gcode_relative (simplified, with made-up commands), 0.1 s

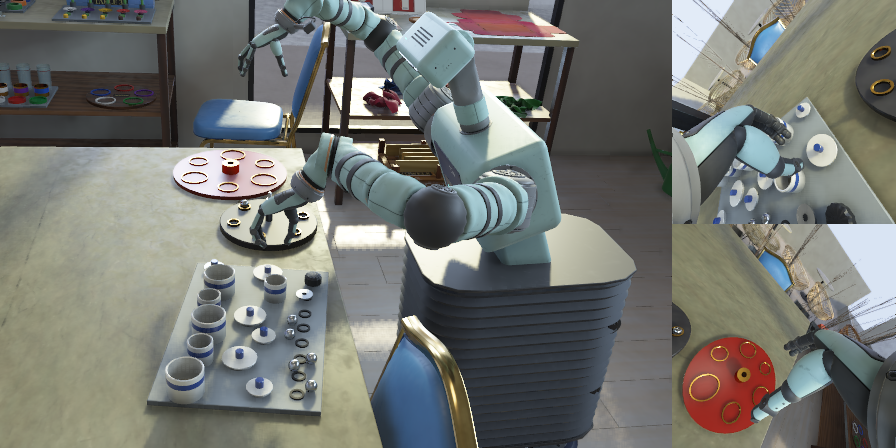R 556 -335 274, 0 0 -100, 100 0 0, 81, tips 13 -10 103, 18 89 104, 3 90 105. L 564 159 101, 0 -1 -100, -100 1 0, 32, tips 13 -17 104, 18 -62 106, 3 -61 105. Base. Camera 675 1303 765, -17 -86 -48, -99 16 7

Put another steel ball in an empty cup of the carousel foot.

T2 G91 G1 X-3.5 Y23.0 Z-0.5 A0.0 B0.0 C1.1 S31.6
